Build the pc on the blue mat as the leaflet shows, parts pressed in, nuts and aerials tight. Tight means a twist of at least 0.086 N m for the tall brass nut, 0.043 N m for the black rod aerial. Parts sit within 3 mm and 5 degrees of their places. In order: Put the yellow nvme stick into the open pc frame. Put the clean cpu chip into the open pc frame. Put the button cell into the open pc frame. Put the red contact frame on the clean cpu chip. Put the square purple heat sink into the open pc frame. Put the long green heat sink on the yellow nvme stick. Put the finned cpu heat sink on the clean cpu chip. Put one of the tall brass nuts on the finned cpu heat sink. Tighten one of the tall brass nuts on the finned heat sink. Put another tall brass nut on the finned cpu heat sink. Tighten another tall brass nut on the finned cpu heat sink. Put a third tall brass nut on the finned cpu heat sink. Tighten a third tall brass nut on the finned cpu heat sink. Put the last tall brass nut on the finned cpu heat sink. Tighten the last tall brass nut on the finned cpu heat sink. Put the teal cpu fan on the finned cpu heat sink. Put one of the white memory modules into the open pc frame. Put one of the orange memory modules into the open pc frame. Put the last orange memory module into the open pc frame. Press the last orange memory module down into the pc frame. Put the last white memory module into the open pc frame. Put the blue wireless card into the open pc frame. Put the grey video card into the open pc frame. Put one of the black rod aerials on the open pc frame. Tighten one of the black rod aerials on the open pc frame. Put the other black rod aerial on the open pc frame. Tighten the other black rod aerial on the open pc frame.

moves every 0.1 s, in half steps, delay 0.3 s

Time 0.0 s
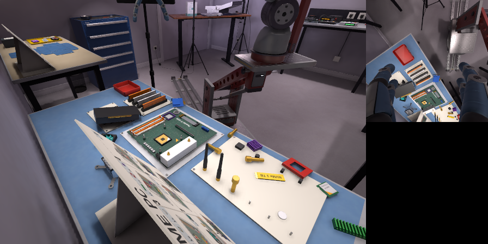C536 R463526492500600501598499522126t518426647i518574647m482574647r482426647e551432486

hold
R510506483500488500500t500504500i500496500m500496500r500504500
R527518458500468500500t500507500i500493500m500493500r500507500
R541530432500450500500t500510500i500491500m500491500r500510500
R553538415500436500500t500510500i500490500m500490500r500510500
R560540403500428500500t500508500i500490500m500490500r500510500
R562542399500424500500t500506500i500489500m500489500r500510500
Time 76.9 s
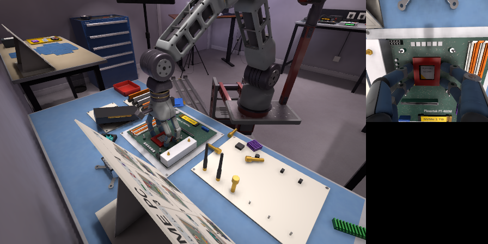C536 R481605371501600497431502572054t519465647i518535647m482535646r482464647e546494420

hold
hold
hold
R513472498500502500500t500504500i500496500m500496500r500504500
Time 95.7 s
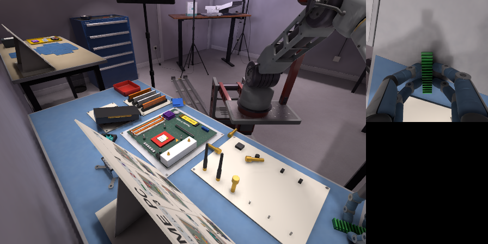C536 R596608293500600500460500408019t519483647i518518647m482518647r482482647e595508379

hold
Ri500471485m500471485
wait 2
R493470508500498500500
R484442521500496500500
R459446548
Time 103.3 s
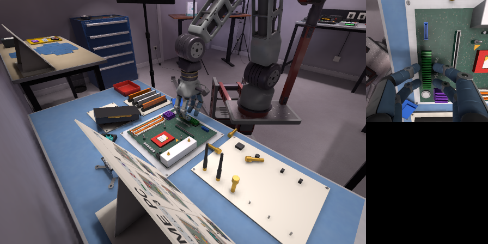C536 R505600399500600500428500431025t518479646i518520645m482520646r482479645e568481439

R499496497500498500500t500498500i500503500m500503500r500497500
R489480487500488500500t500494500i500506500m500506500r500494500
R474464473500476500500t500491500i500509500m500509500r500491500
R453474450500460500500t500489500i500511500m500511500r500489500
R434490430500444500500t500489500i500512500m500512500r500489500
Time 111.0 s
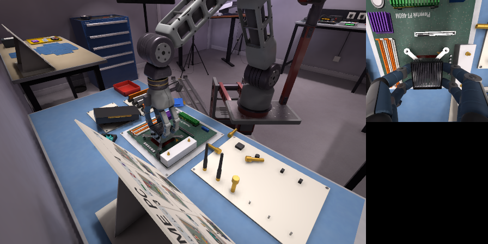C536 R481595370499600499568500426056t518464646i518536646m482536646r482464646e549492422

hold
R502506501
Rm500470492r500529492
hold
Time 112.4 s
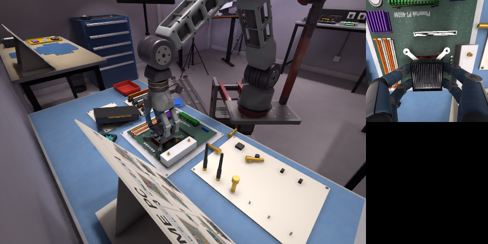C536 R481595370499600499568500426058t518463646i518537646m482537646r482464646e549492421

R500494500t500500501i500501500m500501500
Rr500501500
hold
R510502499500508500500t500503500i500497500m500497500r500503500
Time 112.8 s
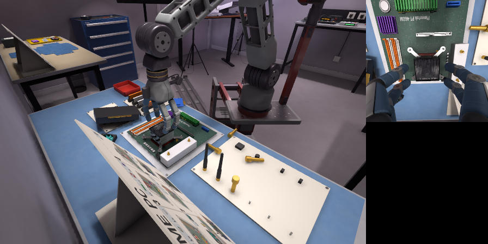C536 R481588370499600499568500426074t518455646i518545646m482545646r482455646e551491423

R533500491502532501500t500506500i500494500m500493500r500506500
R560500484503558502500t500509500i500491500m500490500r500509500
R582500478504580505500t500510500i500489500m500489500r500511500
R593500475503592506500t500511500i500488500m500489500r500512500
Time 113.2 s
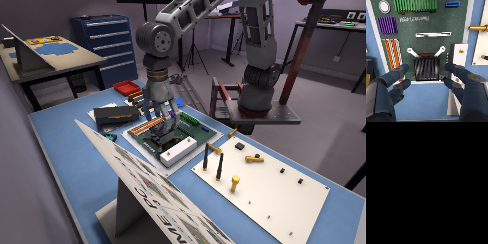C536 R481588370499600499566500425071t518457647i518544646m482544646r482456646e551491423

R598500473503596506500t500511500i500488500m500488500r500512500
R597500475503598506500t500501500i500496500m500496500r500504500
R594500476502596508500t500508498i500489498m500490498r500510498
R590504475500594509500t500503500i500498500m500499500r500501500
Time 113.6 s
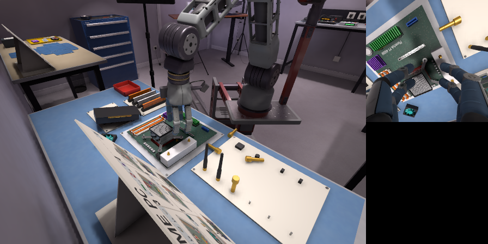C536 R497588366496600503518504402048t518468647i518533647m482532646r482468646e561487423

R575520481499590511500t500505500i500496500m500497500r500504500
R554536487500580509500t500505499i500492499m500492499r500508499
R530546492500550504500t500514495i500479493m500479493r500521493
R515548497t500499501i500501501m500500501r500500501
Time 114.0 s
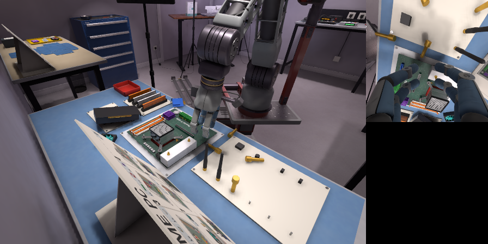C536 R517589360493599508450504414029t518477646i518523646m482523645r482477645e571484423

R505532499t500495502
Rr500489504
R500500500i500505501
hold
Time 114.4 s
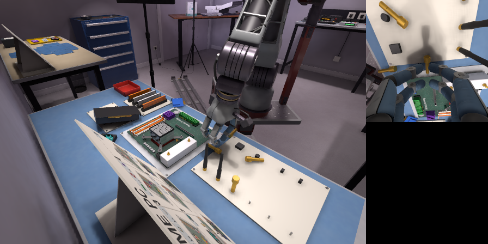C536 R525598359492599511421500439009t518486644i518511643m482511643r482489643e572485419

hold
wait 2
R502506497514500512500
R504512493528500523500
R505518491537498528500
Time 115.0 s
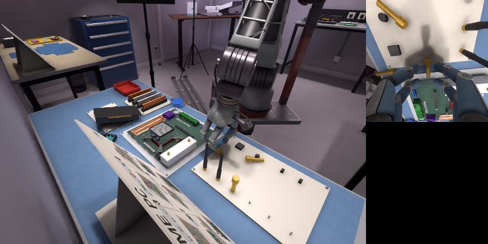C536 R525599359492599511421500439028t518478647i518522647m482521647r482478647e571485419

R504516493539498532500
R504514493533500528500
R503510495523500520500
R501506498513500510500
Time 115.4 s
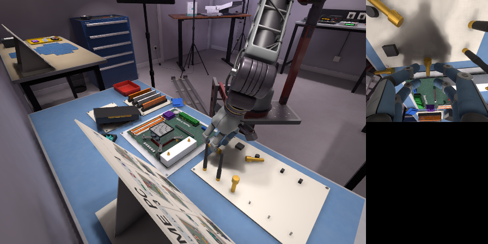C536 R525601358479594527421500438028t518478647i518522647m482521647r482478647e572489410

hold
R500500500502500501500
hold
hold
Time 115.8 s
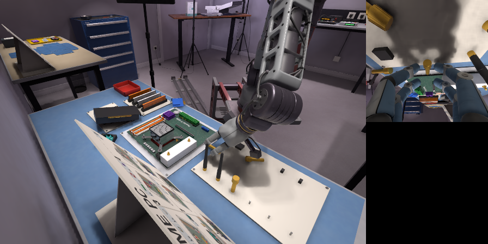C536 R525603357465583543421500438028t518478647i518522647m482521647r482478647e573494400

hold
R500504500
R500510500
R502512501
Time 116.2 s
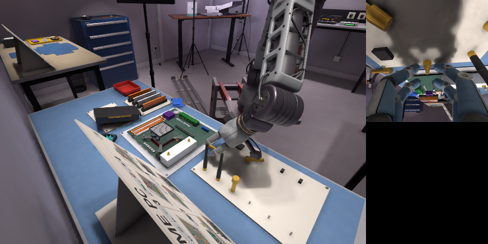C536 R525603357465583544421500438028t518478647i518522647m482521647r482478647e573494400

R502512501
R500500500
hold
hold
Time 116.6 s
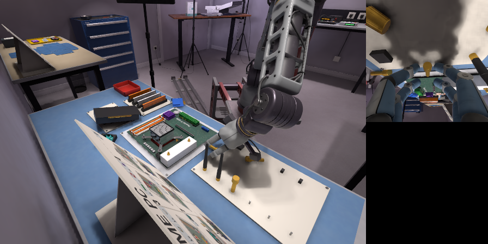C536 R526604357465583544421499438028t518478647i518522646m482521647r482478647e573495399

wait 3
Rt500501500i500499500m500499500r500501500
Rt500504500i500496500m500496500r500505500
Rt500508500i500492500m500492500r500508500
Rt500505500i500490500m500495500r500505500
Rt500505500i500495500m500495500r500505500
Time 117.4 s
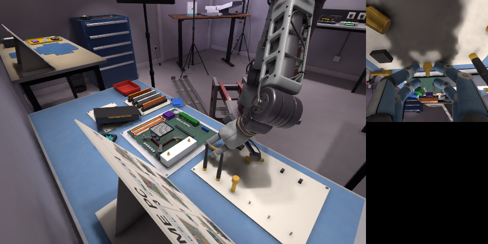C536 R526604357465583544421500438027t518479647i518522647m482521647r482479647e573495399

Rm500495500r500505500
Rt500505498i500494498m500494498r500506498
Rt500509496i500487495m500489495r500512495
Ri500486494m500490495r500511495
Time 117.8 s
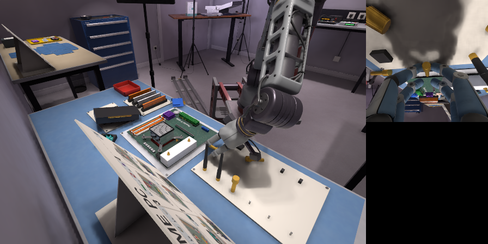C536 R525604357465583544421500438014t518485647i518515647m482514647r482486647e573495399

Rt500504498i500492497m500498499r500502499
hold
hold
R492472502507488492500
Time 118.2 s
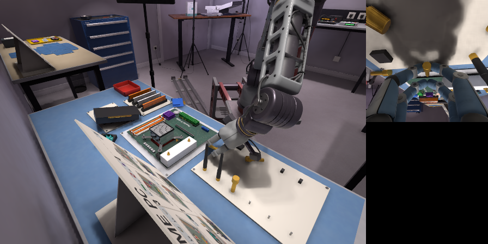C536 R526604357465583544421500438012t518486646i518514646m482507644r482494644e573495399

R483442502514474483500
R476422502527454469500
R469420501538436457500t500506498i500492497r500501499
R453432505542428450500t500507497i500490496m500497499r500503498
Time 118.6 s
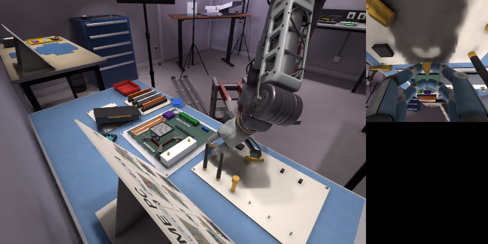C536 R524600358466583545425505434013t518485646i518514646m482507644r482493644e573494400

R435456509542426446500t500509497i500488495m500495498r500505498
R418480511542424443500t500510496i500486494m500494497r500506497
R408494512541424440500t500511496i500485494m500492497r500508497
R403500513540426438500t500512495i500483493m500491496r500509496
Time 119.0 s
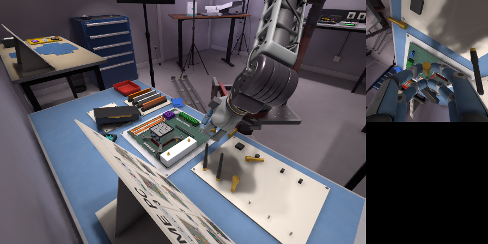C536 R516585359470580552469543415012t518486646i518514646m482507644r482493643e571493403

R401502512538428437500
R400502514537428436500
R400502514536428433500
R403502513532430431500
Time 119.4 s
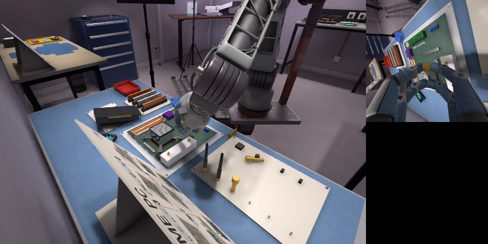C536 R497583362476576560538564434011t518486646i518514646m482506643r482494643e560499399

R405506513532432431500
R422518511529438433500
R443530507526444439500
R467536506519460455500
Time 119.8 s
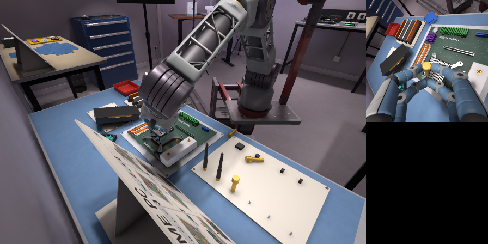C536 R476583365481571567589541482011t518486646i518514646m482506643r482494643e546510394

R482538503510476474500
R493524501504488489500t501509496i500486494m500494497r500506497
Rt501505498i500491497m500499500r500501500
Rt500504498i500493497m500501500r500499500
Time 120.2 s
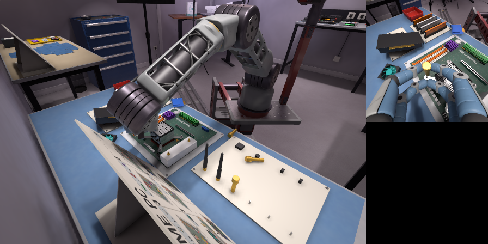C536 R465590367484567572598503518011t518486646i518514646m482506643r482494643e536522389

hold
hold
Ri500493498
hold
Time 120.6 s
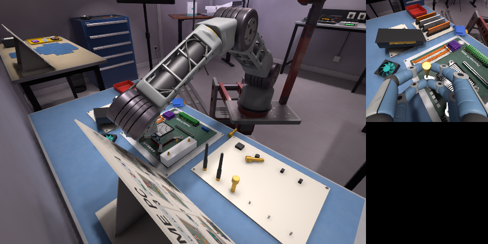C536 R464592367484567573598500522013t518485646i518514646m482507644r482493644e535524389

hold
R501500498
R500498496
R501500494
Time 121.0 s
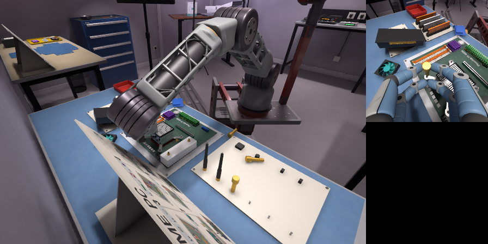C536 R464592367484567573598500522013t518485646i518514646m482507644r482493644e535524389

R502502497
R501506498
R500508500
R500512500
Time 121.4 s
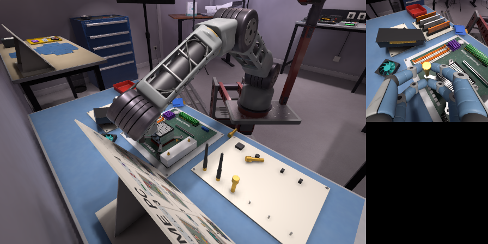C536 R465592366484567573598500522013t518485646i518514646m482507644r482493644e535524388

R500512500
R500512500
R500510500
R500510500i500492497r500501500
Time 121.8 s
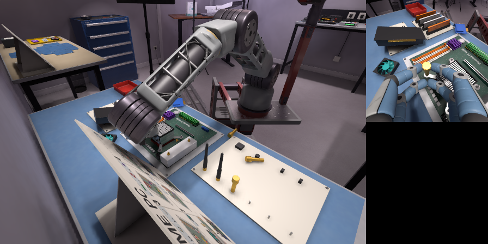C536 R465594366484567573598500522013t518485646i518514646m482507644r482493644e535525388

R500500500t500507498i500490496m500497499r500503499
Ri500489495m500496498r500504498
Rt500508497r500505498
Ri500488496m500496499
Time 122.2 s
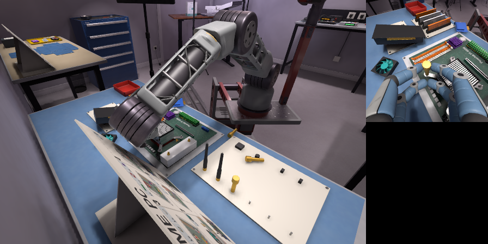C536 R465595366484567573598500522012t518486646i518514646m482507644r482493644e534526388

Rm500496499
hold
R500496500497500498500t500506498i500492497m500497499r500503499
R500494500484500496500t500502500i500498499m500499500r500501500
R500488500467498493500t500499500i500501500m500501500r500499500
R499484502449496489500
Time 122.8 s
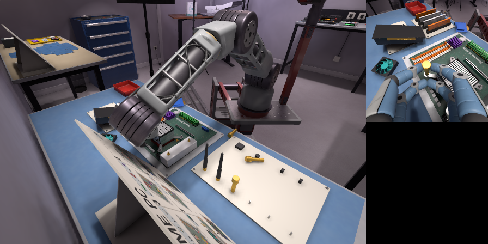C536 R465595366484567572598500522012t518486646i518514646m482507644r482494643e535525388

R500482504435494484500m500501500
R499480506429490480500t500499500i500501500m500502500r500499500
R498480508430486478500t500497500i500503499m500503500r500497500
R498484508441486482500m500503500
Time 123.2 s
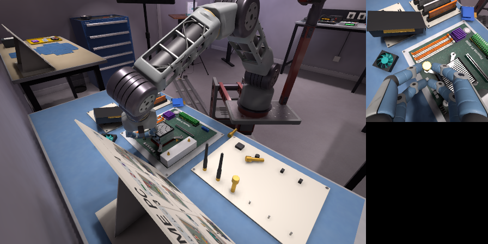C536 R465593366488586550597500524015t518484646i518516647m482508644r482492644e536516396

R499490506457488487500t500499500
R501494503477492492500
Rm500505501r500495501
Rt500499500i500500501m500506502r500493502
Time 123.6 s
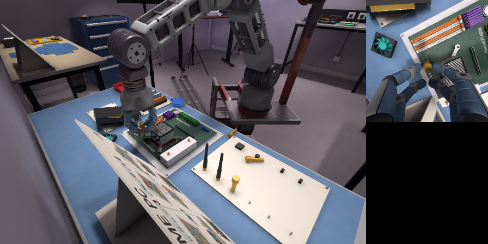C536 R465590366498600506594500533020t518482646i518518646m482510644r482490644e539502414

Rm500506502r500493502
Rm500504501
Rm500503501r500497501
hold
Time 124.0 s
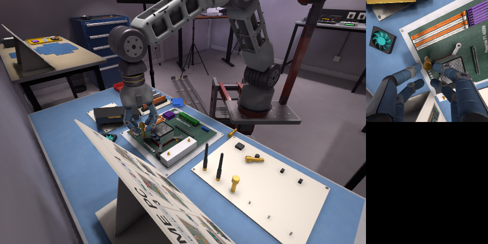C536 R465590366500600500593500536021t518482646i518519646m482515645r482485645e539500417

hold
R501506503t500502500i500497499m500498500r500501500
R501510505499502502500t500505500i500494500m500495500r500504500
hold
R499502502500502500500t500505500i500495500m500495500r500504500
R498502499500506500500t500499500i500500499m500496500r500504501
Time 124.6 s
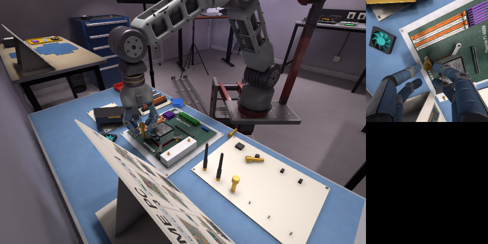C536 R465590366500600500593500536021t518482646i518518647m482518647r482481646e539500417

R498500499500510500500t500501500i500497499m500499500r500500501
R498500499500518500500t500506497i500490496m500493497r500506497
R494502499500532500500t500512496i500483494m500487494r500512494
R489500499500564500500t500514494i500480491m500484492r500516492
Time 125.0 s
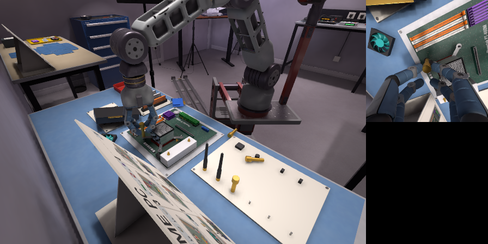C536 R465591367500600500594500533014t518485647i518515647m482513647r482486647e539500417

R484500500501594498500r500511495
R483500502501606498500m500491496
R485500505500608500500
R485500510500610500500
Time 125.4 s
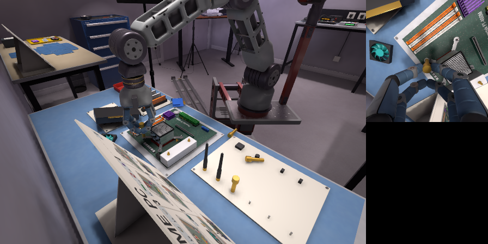C536 R464591366500600500600500506011t518486646i518514646m482505643r482493643e538500417

R486500513498610499500
R489500515500610500500
R493500517500610500500
R496500516500608500500
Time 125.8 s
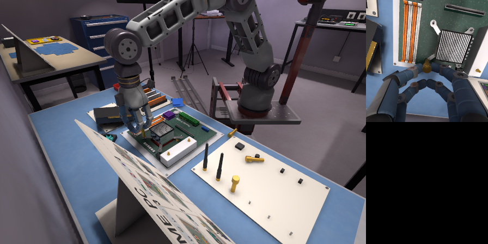C536 R461591367500600500574500433011t518487646i518514646m482505643r482493643e536502417

R499500518500608500500
R502498517500610500500
R504498516500610500500
R507500516498610499500
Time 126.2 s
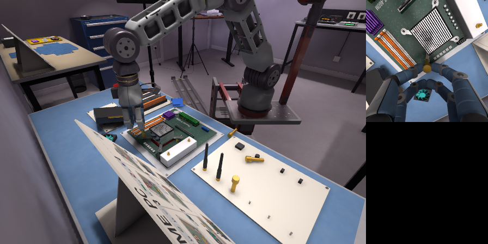C536 R459591371500600500503500400011t518487646i518514646m482505643r482493643e536501418

R511500513498610499500
R513498510501610498500
R514498508501610498500
R516498504500610500500
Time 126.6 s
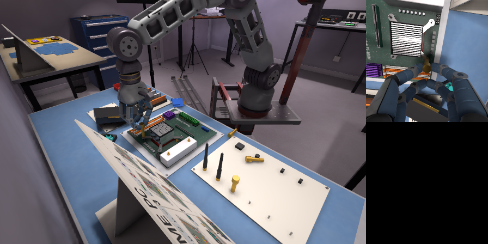C536 R461591374500600500429500429011t518486646i518514646m482505643r482493643e537500420

R518498501500610500500
R515500497500610500500
R515500495500610500500
R514498492500610500500
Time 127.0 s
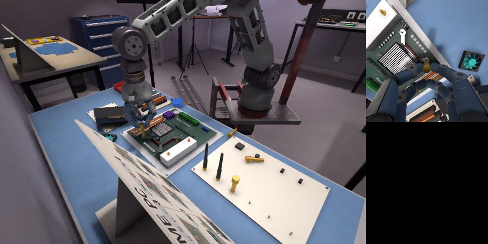C536 R464591375500600500400500503011t518486646i518513646m482505643r482493643e539498421

R511498488498610499500
R508500486498610499500
R506498485501610498500
R502498485501608498500
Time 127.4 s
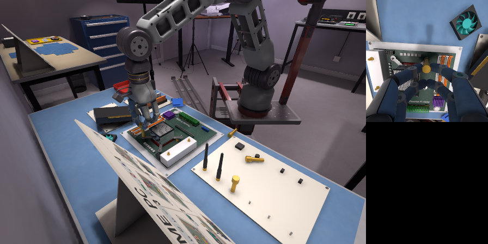C536 R467591374500600500433500574011t518486646i518513646m482505643r482493643e541496421

R497500485500608500500i500482493
R496500484500610500500
R492500486500604500500
R495500493500566500500
